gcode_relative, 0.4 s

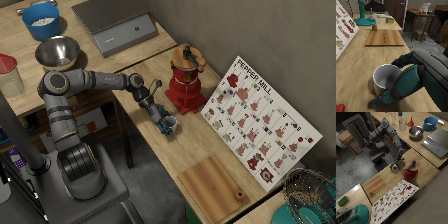R 449 69 39, 57 -30 -76, -47 -88 0, 74, tips 13 -4 105, 18 83 105, 3 83 105. Base. Camera 37 -575 1183, 31 49 -81, 85 -53 0

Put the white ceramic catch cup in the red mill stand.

G91 G1 X0.2 Y-1.2 Z-6.2
